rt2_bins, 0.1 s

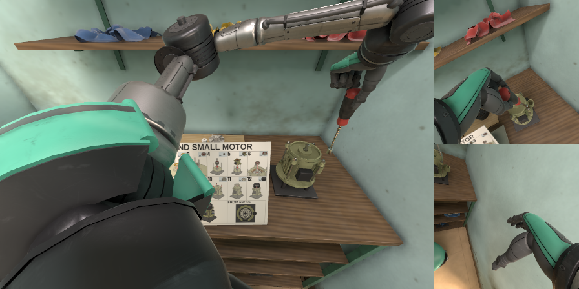R 260 -376 481, 0 0 -100, 99 14 0, 96, tips 15 -12 123, 21 106 124, 4 106 125, -13 107 122, -28 104 102. L 535 197 424, 30 -10 -95, -64 -76 -13, 15, tips 10 -25 125, 16 -65 126, 7 -45 63, -11 -43 56, -22 -42 51. Base. Head 57 39. Camera 51 72 581, 42 65 -63, 84 -55 -1

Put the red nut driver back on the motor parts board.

0 128 128 128 128 128 128 0 128 128 128 128 128 128 128 128 128 128 128 128 128 128 128 128 128 128 128 128 128 255 127 128 128 128 128 128 128 128 128 128 128 128 128 128 128 128 128 128 128 128
